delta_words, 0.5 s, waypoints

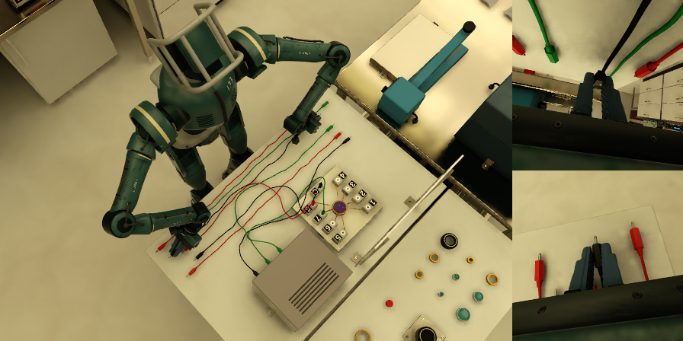R -317 1750 363, -52 67 -53, -71 0 70, 12. L 240 1746 925, 52 68 51, -71 2 70, 12. Base. Camera 1783, -1 93 37, 100 1 0

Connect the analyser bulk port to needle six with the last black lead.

R right 69 up 98 away 6 ccw 28 close 12 L right 1 up 90 near 122 tipnear 24 ccw 8 tipleft 13 close 12
